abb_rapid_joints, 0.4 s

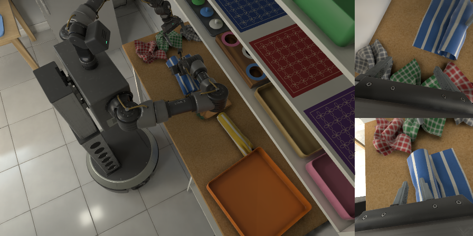R joints 89 24 -100 109 -45 -6 90, 492 3 911, 8 57 -82, 99 -14 0, 30. L joints 104 34 -118 93 -39 12 66, 624 170 938, 22 -44 -87, -98 -9 -20, 110. Torso joints 712. Base. Camera -63 -752 2175, 27 35 -90, 82 -57 2
T_ROB_R: MoveAbsJ [89.1,23.9,-100.0,109.4,-45.3,-5.6,90.1], vmax, fine, tool0;
T_ROB_R: g_MoveTo 30.0;
T_ROB_L: MoveAbsJ [103.6,33.9,-117.9,92.6,-39.1,11.8,66.3], vmax, fine, tool0;
T_ROB_L: g_MoveTo 109.6;
Set_torso [712.0];
Set_base [0.0,0.0,0.0];

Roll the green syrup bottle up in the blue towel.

T_ROB_R: MoveAbsJ [88.8,23.7,-100.0,104.6,-45.2,-2.4,86.8], vmax, fine, tool0;
T_ROB_R: g_MoveTo 30.1;
T_ROB_L: MoveAbsJ [103.5,33.8,-117.9,92.4,-39.1,11.9,66.2], vmax, fine, tool0;
